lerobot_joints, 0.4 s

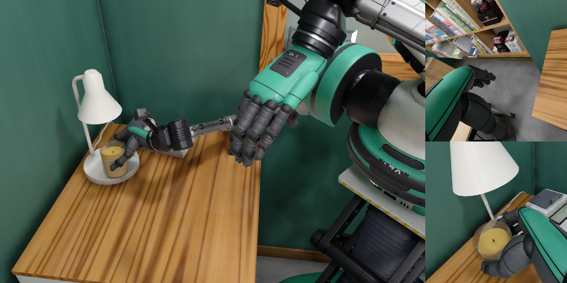R joints 11 48 3 113 -7 -91 131, 515 -530 87, 74 -27 -61, -33 -94 1, 58, tips 15 8 124, 21 80 125, 4 82 126, -13 80 121, -27 77 109. L joints 139 10 -84 87 -86 97 -103, 423 -83 377, 0 0 -100, -100 0 0, 96, tips 15 12 123, 21 -106 124, 4 -106 125, -13 -107 122, -28 -104 102. Torso joints 240. Camera 755 223 707, -48 -63 -61, -79 61 -1
{"right_j1.pos": 11.4, "right_j2.pos": 48.1, "right_j3.pos": 3.4, "right_j4.pos": 113.2, "right_j5.pos": -6.9, "right_j6.pos": -91.5, "right_j7.pos": 130.9, "right_grip.pos": 60, "right_thumb_x.pos": 14.7, "right_thumb_y.pos": 8.3, "right_thumb_z.pos": 124.4, "right_index_x.pos": 20.7, "right_index_y.pos": 80.3, "right_index_z.pos": 125.2, "right_middle_x.pos": 4.0, "right_middle_y.pos": 82.4, "right_middle_z.pos": 125.5, "right_ring_x.pos": -12.6, "right_ring_y.pos": 80.4, "right_ring_z.pos": 121.4, "right_little_x.pos": -27.2, "right_little_y.pos": 77.4, "right_little_z.pos": 109.4, "left_j1.pos": 139.1, "left_j2.pos": 10.2, "left_j3.pos": -84.1, "left_j4.pos": 87.2, "left_j5.pos": -85.8, "left_j6.pos": 96.9, "left_j7.pos": -102.5, "left_grip.pos": 100, "left_thumb_x.pos": 15.1, "left_thumb_y.pos": 12.0, "left_thumb_z.pos": 123.1, "left_index_x.pos": 21.1, "left_index_y.pos": -105.7, "left_index_z.pos": 124.2, "left_middle_x.pos": 4.0, "left_middle_y.pos": -106.2, "left_middle_z.pos": 125.3, "left_ring_x.pos": -12.5, "left_ring_y.pos": -106.9, "left_ring_z.pos": 121.5, "left_little_x.pos": -28.1, "left_little_y.pos": -104.4, "left_little_z.pos": 102.2, "t1.pos": 240.3}

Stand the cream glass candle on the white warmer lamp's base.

{"right_j1.pos": 6.8, "right_j2.pos": 50.6, "right_j3.pos": 10.7, "right_j4.pos": 107.6, "right_j5.pos": -3.1, "right_j6.pos": -82.7, "right_j7.pos": 129.2, "right_grip.pos": 44, "right_thumb_x.pos": 15.8, "right_thumb_y.pos": 36.2, "right_thumb_z.pos": 120.4, "right_index_x.pos": 20.2, "right_index_y.pos": 64.8, "right_index_z.pos": 123.2, "right_middle_x.pos": 4.6, "right_middle_y.pos": 73.3, "right_middle_z.pos": 124.2, "right_ring_x.pos": -12.5, "right_ring_y.pos": 74.5, "right_ring_z.pos": 120.8, "right_little_x.pos": -27.2, "right_little_y.pos": 77.2, "right_little_z.pos": 109.4, "left_j1.pos": 139.1, "left_j2.pos": 10.3, "left_j3.pos": -84.1, "left_j4.pos": 87.2, "left_j5.pos": -85.8, "left_j6.pos": 96.9, "left_j7.pos": -102.5, "left_grip.pos": 100, "left_thumb_x.pos": 15.1, "left_thumb_y.pos": 12.0, "left_thumb_z.pos": 123.1, "left_index_x.pos": 21.1, "left_index_y.pos": -105.7, "left_index_z.pos": 124.2, "left_middle_x.pos": 4.0, "left_middle_y.pos": -106.2, "left_middle_z.pos": 125.3, "left_ring_x.pos": -12.5, "left_ring_y.pos": -106.9, "left_ring_z.pos": 121.5, "left_little_x.pos": -28.1, "left_little_y.pos": -104.4, "left_little_z.pos": 102.2, "t1.pos": 239.9}
